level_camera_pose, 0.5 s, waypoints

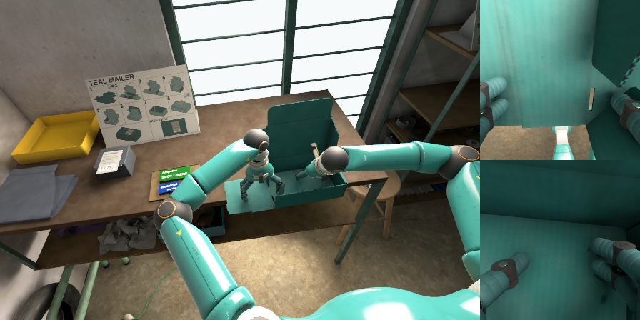R 205 720 600, -8 85 51, 96 -7 28, 59, tips 0 -38 145, 12 38 146, -12 38 146. L 24 715 516, 6 100 -6, 99 -5 10, 99, tips 0 58 145, 12 -58 146, -12 -58 147. Base. Camera 1562, -5 72 69, 100 7 0
R551680400492585551596493528059t500500500i500500500m500500500 L506679379506600494599495510099t500500500i500500500m500500500 B500500500

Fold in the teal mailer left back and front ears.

R552686400491587549596493529067t500491501m500501502 L513678375500599487600500503101t500501500
